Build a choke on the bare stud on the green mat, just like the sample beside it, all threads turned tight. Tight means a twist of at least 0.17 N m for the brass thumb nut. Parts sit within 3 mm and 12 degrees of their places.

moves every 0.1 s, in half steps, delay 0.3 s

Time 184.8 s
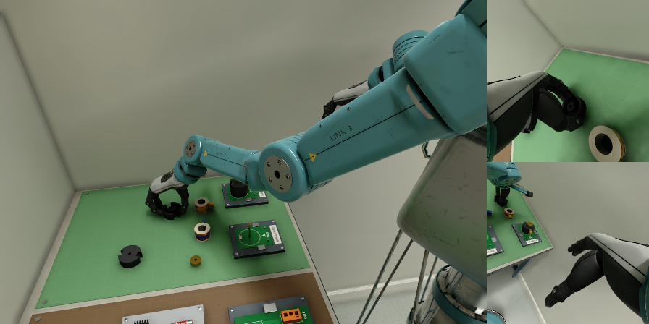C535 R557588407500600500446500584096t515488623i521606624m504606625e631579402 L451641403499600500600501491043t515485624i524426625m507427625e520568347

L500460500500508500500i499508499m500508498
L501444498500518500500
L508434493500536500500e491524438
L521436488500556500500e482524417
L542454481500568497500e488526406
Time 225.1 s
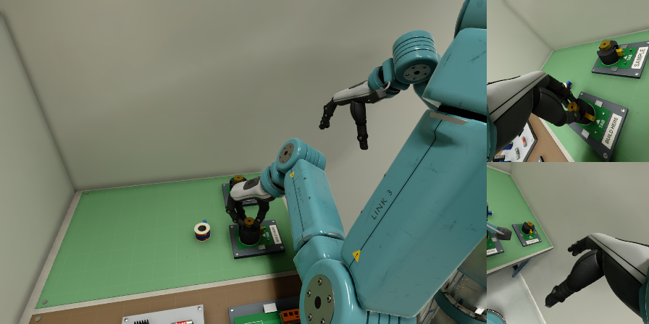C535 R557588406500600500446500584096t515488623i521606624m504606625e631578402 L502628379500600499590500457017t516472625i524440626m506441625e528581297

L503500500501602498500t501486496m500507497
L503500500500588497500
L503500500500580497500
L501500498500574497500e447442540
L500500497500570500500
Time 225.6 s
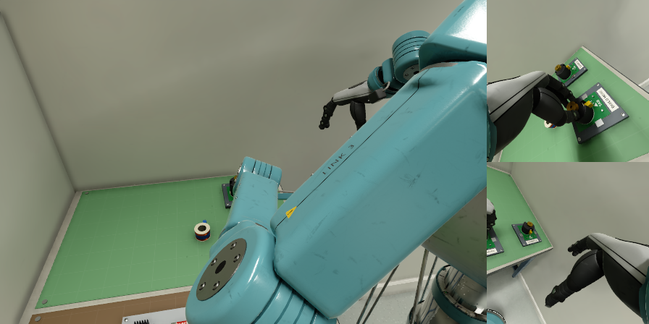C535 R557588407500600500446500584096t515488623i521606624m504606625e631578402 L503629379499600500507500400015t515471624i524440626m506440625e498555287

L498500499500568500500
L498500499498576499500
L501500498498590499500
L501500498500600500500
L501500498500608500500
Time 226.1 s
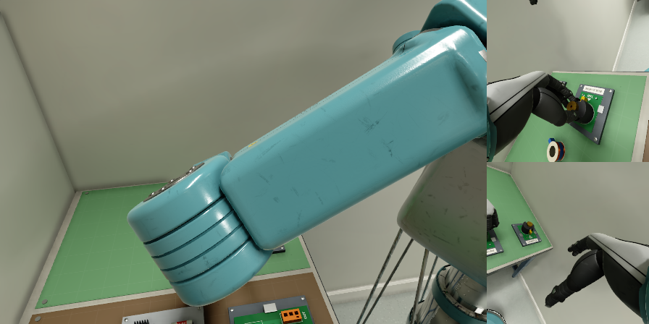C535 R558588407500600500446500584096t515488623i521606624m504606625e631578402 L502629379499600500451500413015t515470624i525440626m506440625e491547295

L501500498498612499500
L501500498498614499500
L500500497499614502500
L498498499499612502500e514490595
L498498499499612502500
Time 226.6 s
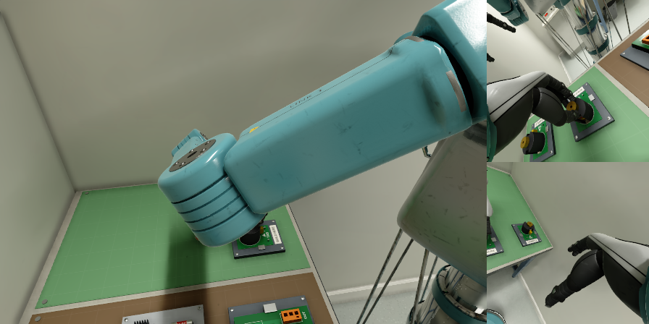C535 R557588407500600500446500584096t515488623i521606624m504606625e631578402 L503629379500600501401500488015t515470624i525440626m506440625e492552314

L498500499500612500500e517486570
L498500499500612500500
L498498499500612500500
L498498499499592502500
L500500500500548500500
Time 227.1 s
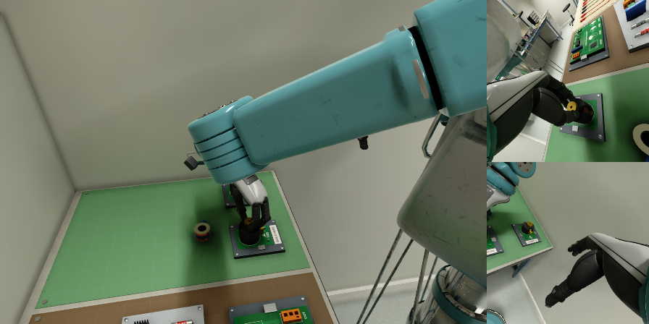C535 R557588407500600500446500584096t515488623i521606624m504606625e631578402 L503629378501600500447500585015t515471624i524440626m506441625e497550339

hold
hold
hold
L500498500t500492498i499506498m500504498
L500496500500496500500t500499500i500501500m500501500
L500496500500486500500t500501500i500499500m500499500
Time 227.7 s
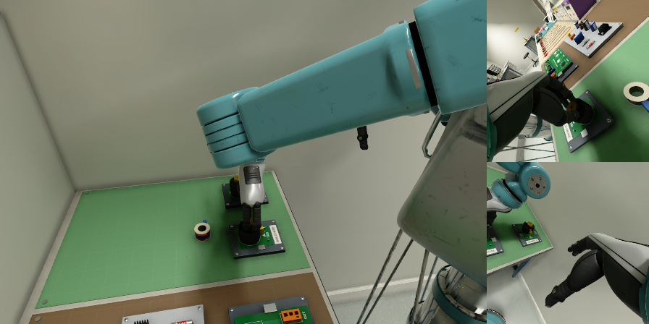C535 R557588407500600500446500584096t515488623i521606624m504606625e631578402 L503629378501600500486500599015t515471624i524440626m506441625e498549342

L499498502500470500500t500501500i500498500m500498500
L499498502500438500500t500502500i500498500m500498500
L500500500500408500500t500502500i500497500m500498500e489504474
L500500500500392500500t501504499i499493499m500493499
L500500500500388500500t501502499i499494499
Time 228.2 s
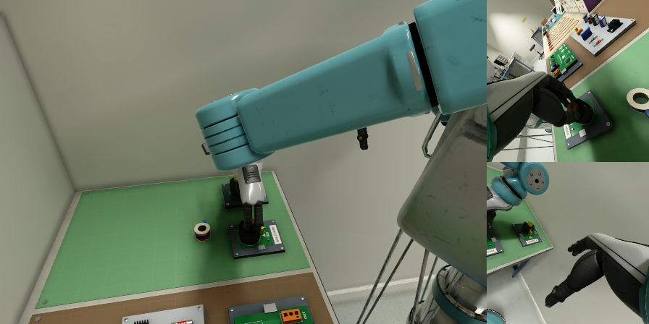C535 R557588407500600500446500584096t515488623i521606624m504606625e631578402 L502628378500600500470500595020t515473625i525438626m506438626e497550341

L500500500500388500500t501500500i499496500m501496500
L500500500500390500500i500499500e478500416
L502500501500390500500
L502500501500388500500t500499500
L500500500502388501500
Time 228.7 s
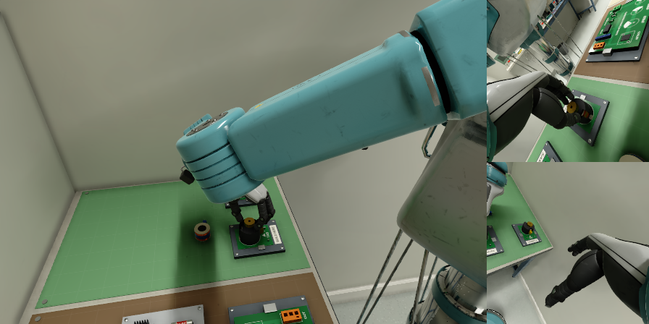C535 R557588407500600500446500584096t515488623i521606624m504606625e631579402 L502628378500600500404500528029t515476624i524431625m506431625e494552329

L500500500503392500500
L501500498503402500500e493474422
L501500498500414500500
L503500500500422500500
L504500501501426498500e511502458
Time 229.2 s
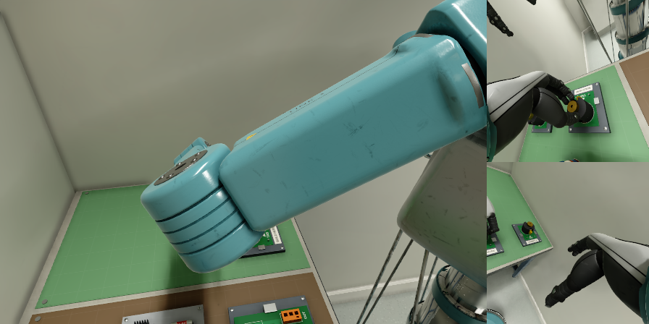C535 R557588407500600500446500584096t515488623i521606624m504606625e631578402 L502628379499600500430499428028t515475624i524432625m507432625e490548301

L504500501501430498500
L501500498501432498500e530532463
L502500501502424501500
L499500502502416501500
L496498502502406501500
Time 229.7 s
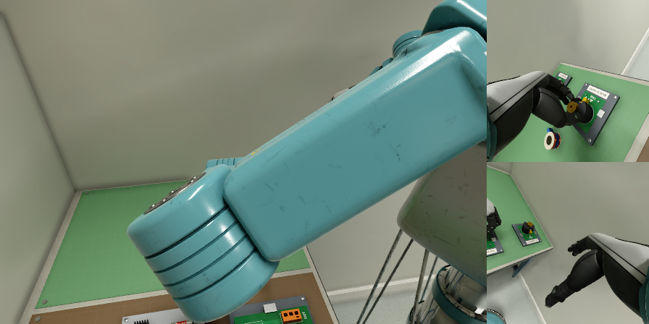C535 R557588407500600500446500584096t515488623i521606624m504606625e631578402 L503628379500600499483499401028t515475624i524432625m507432625e491547292

L494500501499396502500
L496500499499388502500
L498500499499386502500e597590550
L500500500499388502500
L502500501499388502500
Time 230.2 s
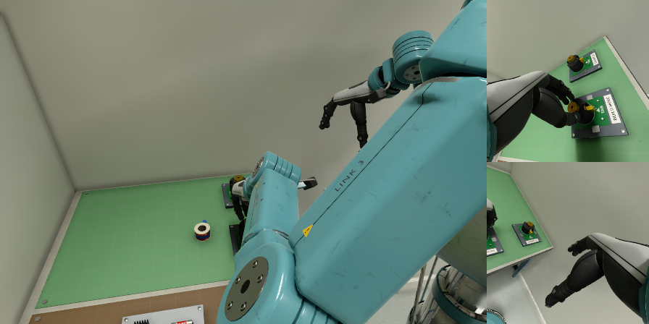C535 R557588407500600500446500584096t515488623i521606624m504606625e631578402 L502628379501600500561500421028t515475624i524432625m507432625e507564286

L502500501497388500500e583548602
L503500502497388500500t500499500
L503500502497408500500
L505500504497452500500
hold
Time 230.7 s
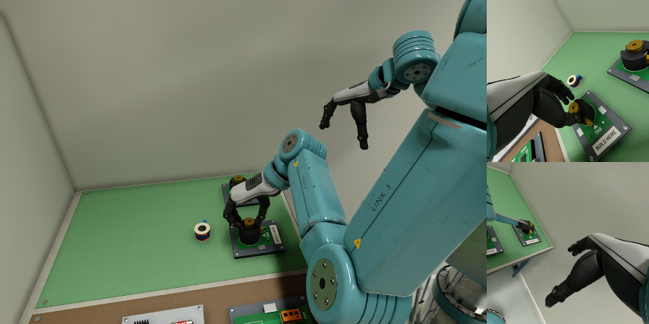C535 R557588407500600500446500584096t515488623i521606624m504606625e631578402 L502628378500600501598500521029t515475624i524432625m507432625e535585310

L502500501500500500500
hold
L500500503500502500500t500495500i500504500m500506500
L499502502500504500500
L500502500500508500500t501500500i500504500m500506500
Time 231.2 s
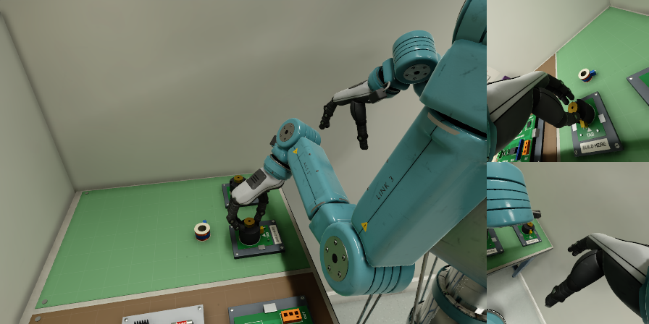C535 R557588407500600500446500584096t515488623i521606624m504606625e631578402 L502628378500600500591500542028t515475624i524432625m507432625e539585317

L500502500500514500500t501501500i500504500m500506500
L500502500500534500500i500504500m500506500
L499502502500570500500i500504501m500501500e454488431
L500500500500600500500i500505500
L502500501501612498500i500506500m500499499
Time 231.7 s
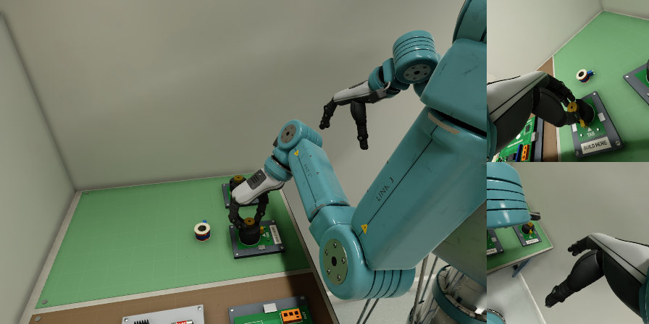C535 R557588407500600500446500584096t515488623i521606624m504606625e631578402 L502628379500600500594500534021t515474625i524437625m507439626e538585316

L503500502501612498500t500495499i499503499m500504499e410440410
L503500502501612498500t500489497i498504498m499507497
L503500500500612497500t501483496i498507497m499509497
L503500500500612497500t500483495i498508497m499509496
L503500500501606498500t500484496i499509497m500510496
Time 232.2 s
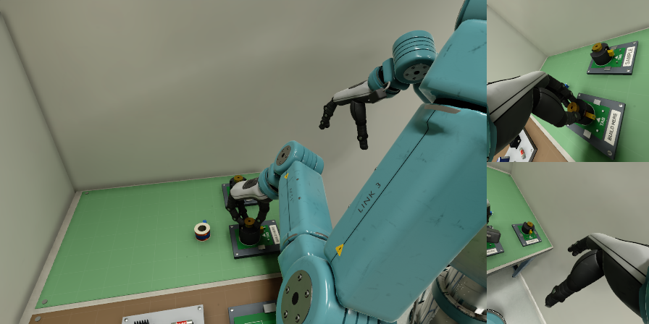C535 R557588407500600500446500584096t515488623i521606624m504606625e631578402 L502628379499600500578500437018t516473624i524440626m507440626e516573290

L501500498501592498500t500485496
L501500498500580497500
L501500498500574497500e446438539
L498500499500568500500
L497500498500564500500
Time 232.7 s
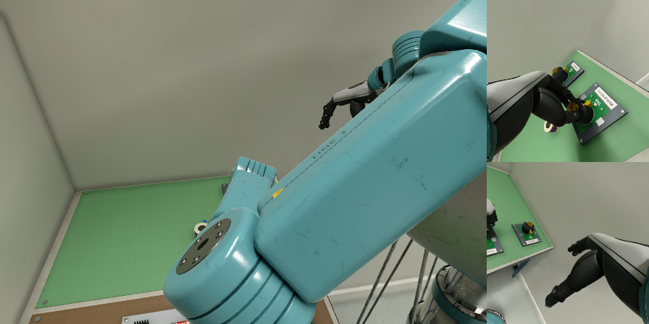C535 R557588407500600500446500584096t515488623i521606624m504606625e631578402 L503628379499600500499500400016t516472624i524441625m507440626e495552289

L498502499498566499500
L498502499498576499500
L498500499498588499500
L498500499498598499500
L498500499500606500500
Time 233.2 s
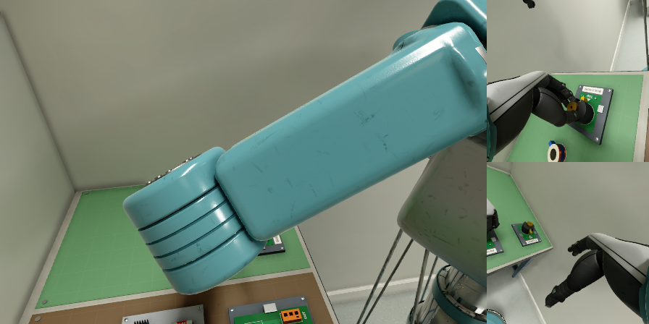C535 R558588407500600500446500584096t515488623i521606624m504606625e631578402 L503628379499600500441500420016t516472624i525441626m507440626e489546299

L498500499500612500500
L498500499499614502500e512506607
L497500500499614502500
L499500502499612502500t500487497i498506498m499509496
L499500502499612502500t500489497e519490584
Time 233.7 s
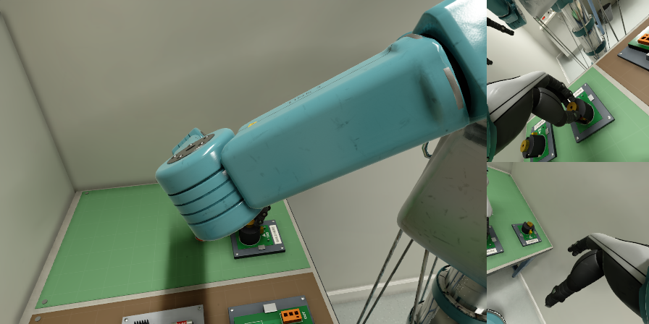C535 R557588407500600500446500584096t515488623i521606624m504606625e631578402 L503629378500600501400500492016t516472624i525441625m507440626e491551315

L499500502499612502500t500487497
L499500502500612500500t500485496i499507498m499509496
L499500502500612500500t500484496m500510496
L499500502500586500500e506488525
L500500503500540500500i498508497
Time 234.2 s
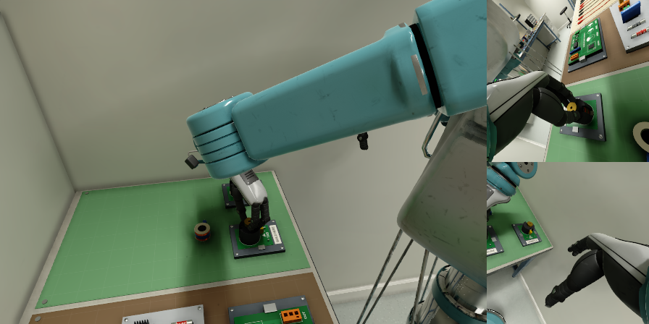C535 R557588407500600500446500584096t515488623i521606624m504606625e631578402 L503628378500600500441500581016t516472624i524441626m506440626e495549337

L500500503500510500500
hold
Lt500485496i499507498
L502500501502498501500t500493498i500503499m499505498
L502498501502496501500t501500500i500499500m500500501
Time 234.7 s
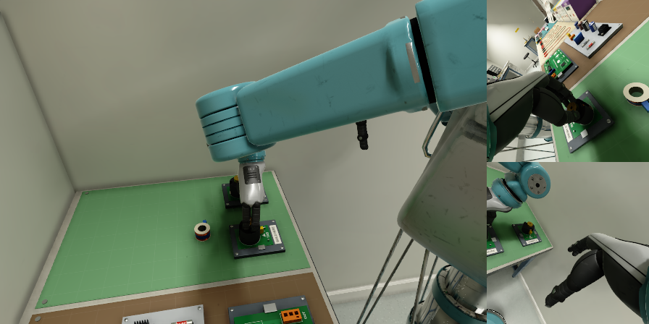C535 R557588407500600500446500584096t515488623i521606624m504606625e631578402 L502628378501600499487501599016t515472625i524441625m507440626e497548343

L502498501500488500500t500501500m500499500
L500500503500478500500t500502500i499499500m500499500
L502500501500452500500t500502500i500498500m500498499
L502500501500420500500t500503500i500497500m500497499
L502500501500400500500t500503500i500492500m500493499
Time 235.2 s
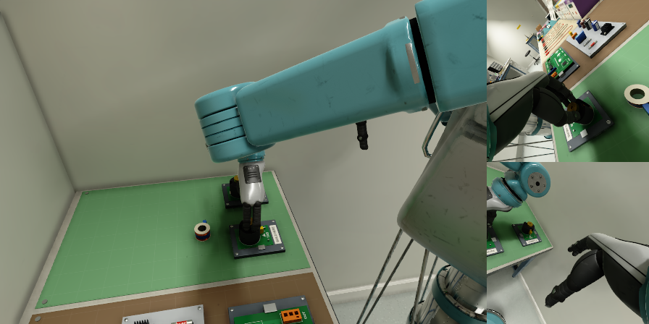C535 R557588407500600500446500584096t515488623i521606624m504606625e631578402 L502628378500600500481500598020t516473625i524439626m507438627e497548343

L500500500500394500500t500501500i499493499m500495499
L500500500500394500500t500499500e477502438
L500500500500394500500i500499500m499500500
L500500500501394498500i500501500
L500500500503394500500
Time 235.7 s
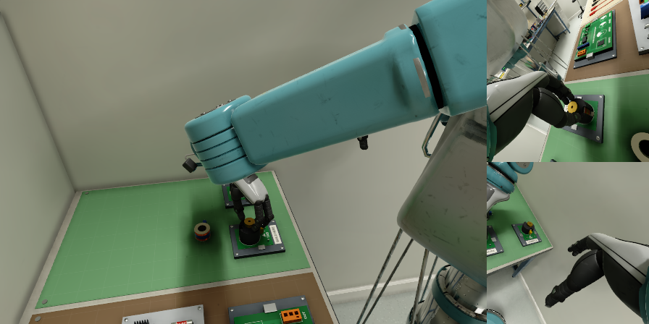C535 R557588407500600500446500584096t515488623i521606624m504606625e631578402 L503628379500600500417500556030t515476625i523431625m507431625e495550336

L500500500502394501500i500501500e485488404
L500500500500394500500
L500500500501396498500
L501502498500402500500
L501500498502410501500
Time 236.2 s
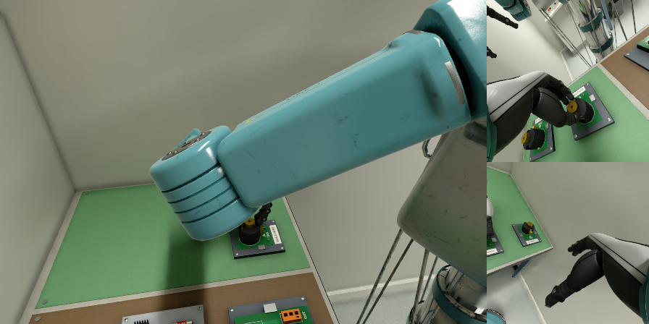C535 R557588407500600500446500584096t515488623i521606624m504606625e631578402 L502628379499600499411499454028t516475625i523432625m506432626e490548309

L503500500503422500500
L503500500501430498500e508502463
L504500501501432498500e526530459
L503500502500426500500e546556455
L499500502500420500500
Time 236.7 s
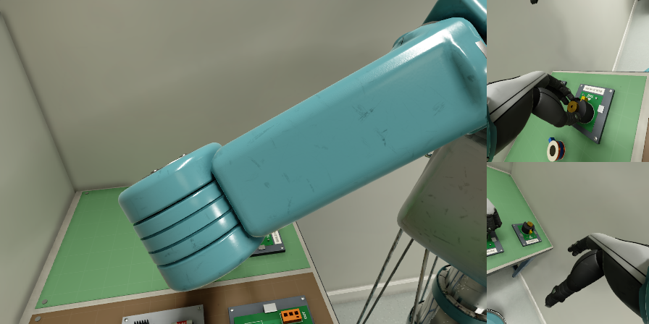C535 R557588407500600500446500584096t515488623i521606624m504606625e631578402 L502628379499600500463499407028t516475625i523432625m506432625e489544296

L496500499500412500500
L494500501500402503500
L496500499500394503500
L497500500499390502500
L500500500499390502500
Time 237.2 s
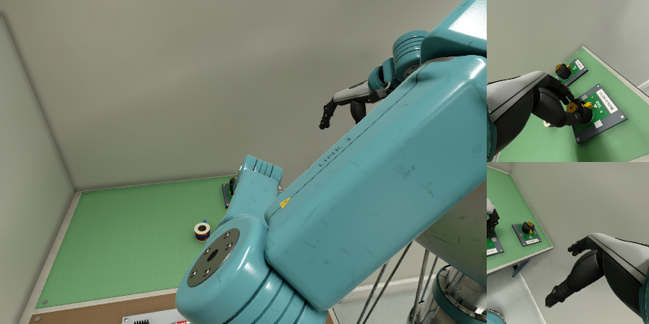C535 R557588407500600500446500584096t515488623i521606624m504606625e631578402 L503628379501600500542500409028t516475625i523432625m506432626e504561286

L500502500499392502500
L501502498499392502500
L502502501497392500500e578542603
L505500504497416500500
L505500504497458500500t500499500
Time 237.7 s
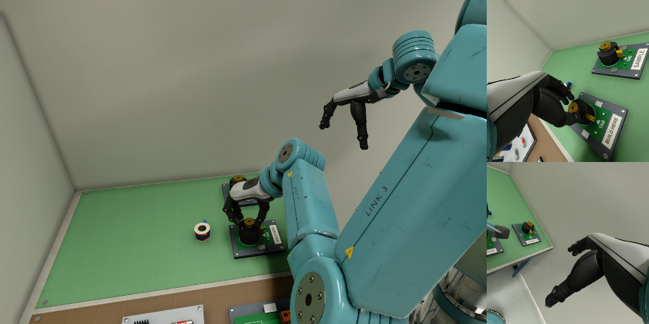C535 R557588407500600500446500584096t515488623i521606624m504606625e631578402 L502628378500600501599500485028t515475625i523432625m506432626e530582300

L503500502
L502500501500500500500
hold
L500500503500502500500t500494500i500505500m500505500
L500502500500506500500
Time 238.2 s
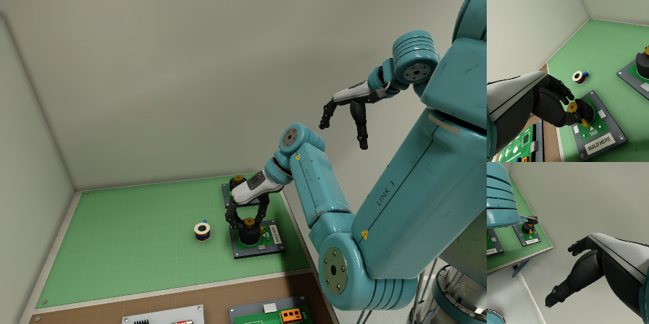C535 R557588407500600500446500584096t515488623i521606624m504606625e631578402 L502628378500600500597500523028t515475625i523432625m506432626e537585312

L500502500500510500500t500494500i500505500m500506500
L500502500500514500500t500500499i500505500m500506500
L500502500500536500500i500505500m500506500
L498502499500572500500i500505500m500500499
L500502500498598499500t499494499i500501500m500502499e425462414
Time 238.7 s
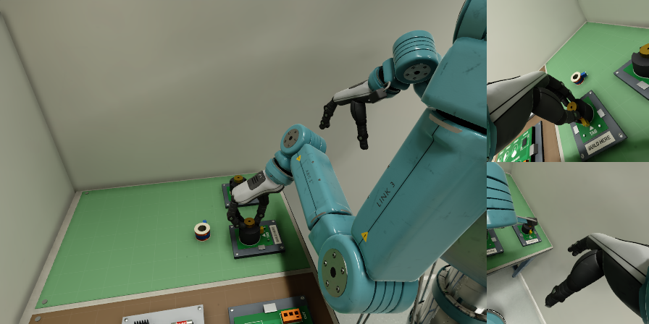C535 R558588407500600500446500584096t515488623i521606624m504606625e631578402 L502628379500600500599500517019t515472625i524438626m506438626e536585310

L502502501498606499500t500487498i500502499m500504498
L500502500501608498500t500482495i499505497m500507497
L500500500501608498500t500482495i499507497m500508497e400416440
L500500500501608498500
L502500501501608498500
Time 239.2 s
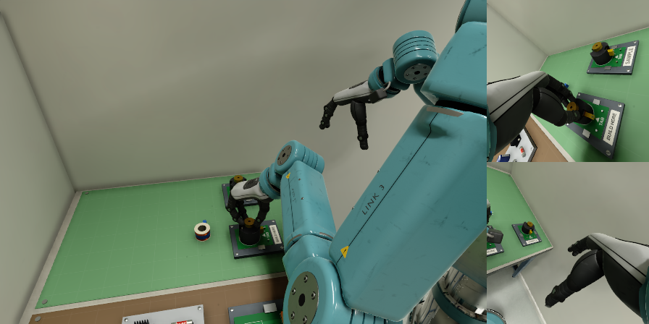C535 R558588407500600500446500584096t515488623i521606624m504606625e631578402 L502629379500600499579500439017t516471625i524440625m506439625e518574291

L500500500501600498500
L500500500501584498500t500484495
L500500500501570498500t500486496i499506498
L498500499498566499500t500484495
L497500500498566499500t500485496
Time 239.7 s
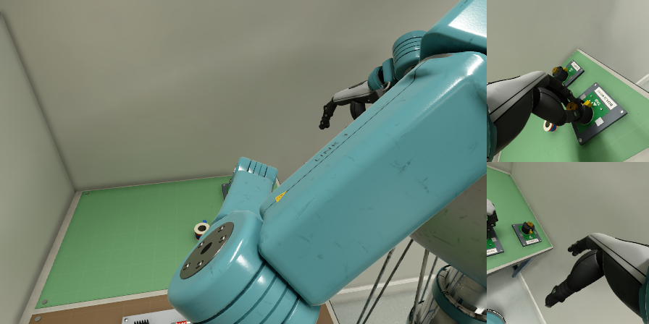C535 R557588407500600500446500584096t515488623i521606624m504606625e631578402 L503629379500600500507500400016t516470624i524440625m506439626e499556287

L497500500500566500500
L499500502500568500500t500484495i498507498
L499500502500584500500t499484495
L499500502501600498500
L502500501500608497500
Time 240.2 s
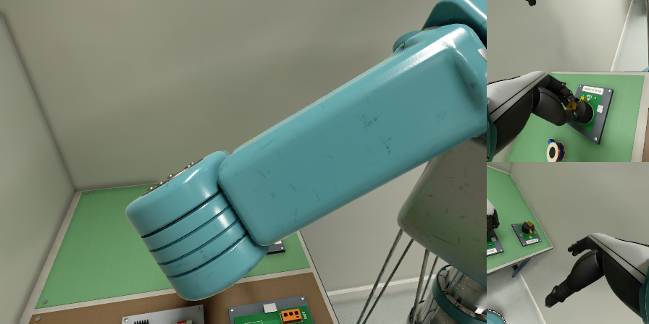C535 R558588407500600500446500584096t515488623i521606624m504606625e631578402 L503629379499600500444499417016t517470624i524439625m507439626e490547298

L502500501498608499500e507514598
L502500501500610500500
L502500501500610500500
L502500501499610502500
L502500501499610502500e520490587
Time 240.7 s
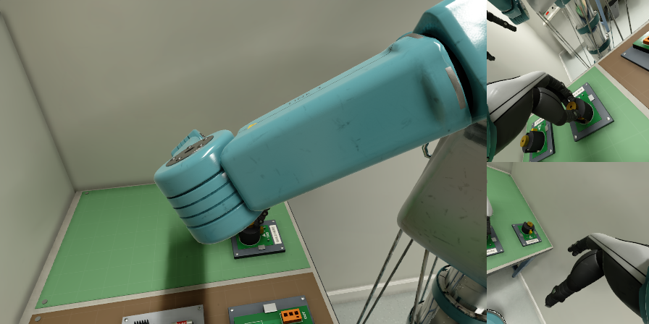C535 R557588407500600500446500584096t515488623i521606624m504606625e631578402 L503629378500600501401500486016t517470624i524439625m507439626e491551314

L502500501497610500500
L502500501497608500500
L502500501499608502500
L502500501499602502500e507488530
L502500501499566502500
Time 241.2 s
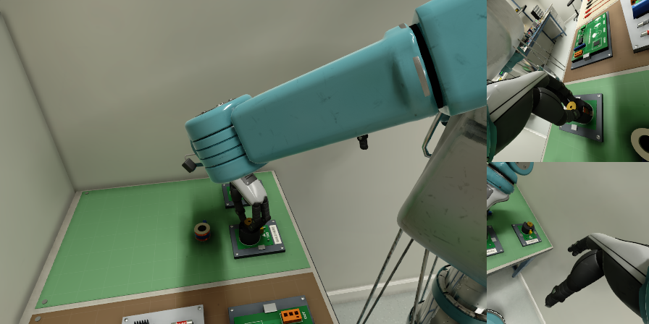C535 R557588407500600500446500584096t515488623i521606624m504606625e631578402 L502629378501600501441500581016t517470624i524439625m507439626e496550339

L503500500499526502500
Lt498487497i499506498
Lt498490497i499505498m500507497
Lt498492498i499504499m500505498
Lt500497499i500501500m500502499
